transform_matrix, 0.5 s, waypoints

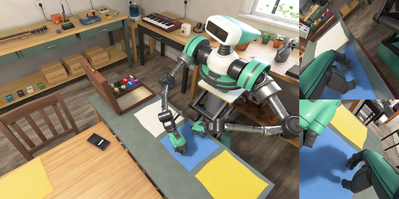R 543 134 805, 0 0 -100, 1 100 0, 34, tips 15 23 124, 23 71 126, 6 71 126, -10 40 66, -21 39 60. L 379 140 800, -1 -1 -100, 2 100 -1, 34, tips 15 -22 124, 24 -72 125, 6 -71 125, -10 -40 66, -21 -39 59. Base. Camera 1002 489 1717, -44 -58 -68, -78 63 -4
right matrix: -1.000 0.007 0.001 0.543 0.007 1.000 0.003 0.134 -0.001 0.003 -1.000 0.805; gripper: 0.034; thumb: 0.015 0.023 0.124; index: 0.023 0.071 0.126; middle: 0.006 0.071 0.126; ring: -0.010 0.040 0.066; little: -0.021 0.039 0.060
left matrix: -1.000 0.015 -0.010 0.379 0.015 1.000 -0.014 0.140 0.010 -0.014 -1.000 0.800; gripper: 0.034; thumb: 0.015 -0.022 0.124; index: 0.024 -0.072 0.125; middle: 0.006 -0.071 0.125; ring: -0.010 -0.040 0.066; little: -0.021 -0.039 0.059
base: 0.000 0.000 0.000

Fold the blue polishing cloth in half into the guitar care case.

right matrix: -1.000 0.008 0.001 0.543 0.009 1.000 0.001 0.134 -0.001 0.001 -1.000 0.795; gripper: 0.033; ring: -0.010 0.040 0.065
left matrix: -1.000 0.015 -0.010 0.379 0.015 1.000 -0.012 0.140 0.010 -0.013 -1.000 0.791; index: 0.024 -0.071 0.125
